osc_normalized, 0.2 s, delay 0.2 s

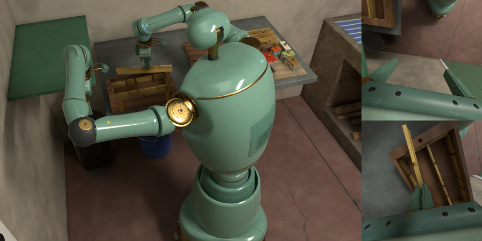R 518 -36 135, -1 -1 -100, -67 74 0, 5. L 455 349 228, 0 0 -100, -76 65 0, 110. Base. Camera -445 867 1124, 45 -53 -72, -77 -63 -2

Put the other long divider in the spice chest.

[0.012, 0.027, -0.033, 0.000, 0.000, 0.000, 1.00, 0.000, 0.000, 0.000, 0.000, 0.000, 0.000, -1.00, 0.000, 0.000, 0.000]
